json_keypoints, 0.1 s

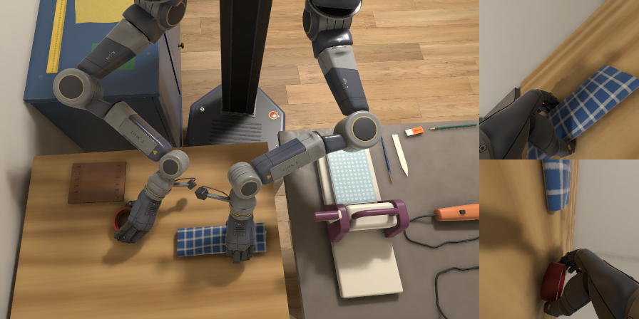R 589 -280 21, 12 -77 -62, 99 15 0, 72, tips 15 2 125, 21 90 126, 4 90 125, -13 91 122, -28 93 108. L 614 22 14, 1 0 -100, -100 -3 -1, 73, tips 15 -2 125, 21 -89 125, 4 -92 125, -13 -90 122, -28 -97 106. Base. Camera 714 11 939, -35 1 -94, -8 100 4
{"right": {"points": [574.4, -187.0, 95.3, 542.9, -286.7, 20.5, 634.3, -272.8, 20.5], "thumb": [14.9, 2.4, 124.7], "index": [21.2, 90.0, 125.8], "middle": [3.9, 89.6, 125.5], "ring": [-12.6, 90.7, 121.8], "little": [-27.7, 92.7, 107.9]}, "left": {"points": [612.9, 22.6, 134.1, 567.1, 21.0, 13.8, 660.0, 23.9, 14.4], "thumb": [15.2, -2.4, 124.7], "index": [21.4, -89.0, 125.5], "middle": [4.1, -91.6, 125.0], "ring": [-12.6, -89.6, 121.7], "little": [-27.8, -96.7, 106.1]}, "base": [0.0, 0.0, 0.000]}

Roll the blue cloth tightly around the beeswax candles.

{"right": {"points": [574.5, -186.9, 95.4, 550.8, -285.5, 20.6, 626.6, -273.9, 20.7], "thumb": [15.4, 8.8, 124.7], "index": [21.2, 87.1, 125.7], "middle": [3.9, 87.6, 125.5], "ring": [-12.6, 87.2, 121.8], "little": [-27.7, 89.2, 109.1]}, "left": {"points": [612.9, 23.0, 132.6, 576.8, 21.6, 12.6, 648.8, 23.9, 12.6], "thumb": [15.2, -12.8, 124.8], "index": [21.4, -77.1, 125.5], "middle": [4.1, -79.7, 125.5], "ring": [-12.6, -77.6, 121.7], "little": [-27.9, -87.4, 109.0]}}
